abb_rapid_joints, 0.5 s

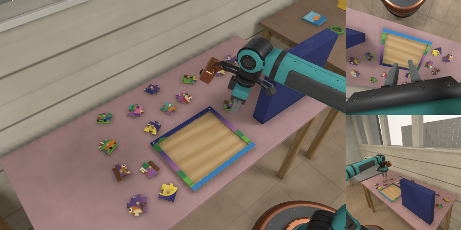R joints -23 -14 102 2 86 -14, 491 188 305, 7 7 -100, -59 80 1, 26. Camera -29 746 1099, 56 -33 -76, -51 -86 0
MoveAbsJ [-22.7,-13.9,102.3,1.9,86.3,-13.8], vmax, fine, tool0;
g_MoveTo 26.4;

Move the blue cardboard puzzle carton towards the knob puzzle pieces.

MoveAbsJ [-2.7,-13.3,97.0,6.2,91.6,-54.3], vmax, fine, tool0;
g_MoveTo 66.4;
